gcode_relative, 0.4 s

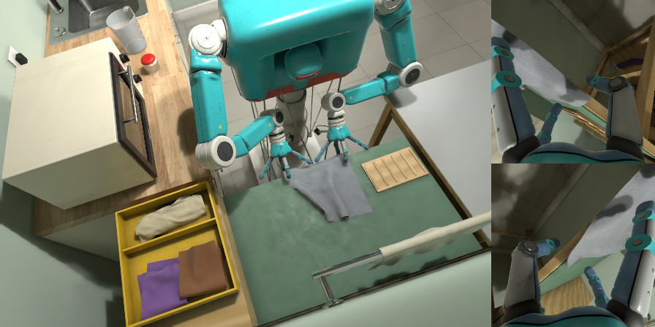R 309 -122 759, 70 1 -71, 71 0 70, 56, tips 0 -35 123, 96 0 109, 0 35 123, -96 0 109. L 307 101 746, 71 -3 -70, -70 5 -71, 56, tips 0 35 123, 96 0 108, 0 -35 123, -97 0 108. Base. Camera 775 -259 1773, -48 0 -88, 25 96 -14

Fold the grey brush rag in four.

T1 G91 G1 X6.8 Y1.4 Z1.7 A0.0 B0.0 C0.0 S55.8
T2 G91 G1 X9.5 Y-0.8 Z0.0 A0.0 B0.0 C0.0 S56.5
